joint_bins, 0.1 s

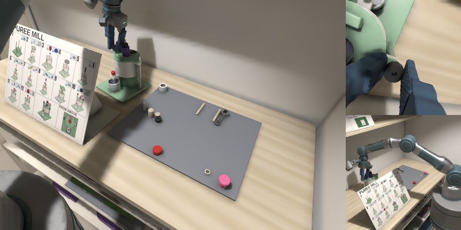R joints -24 55 56 10 66 17, 688 330 158, -1 17 -99, -5 98 17, 23. Torso joints 234. Base. Camera 113 -322 546, 64 36 -68, 54 -84 6

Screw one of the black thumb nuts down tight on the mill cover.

127 125 134 122 119 175 40 128 128 128 128
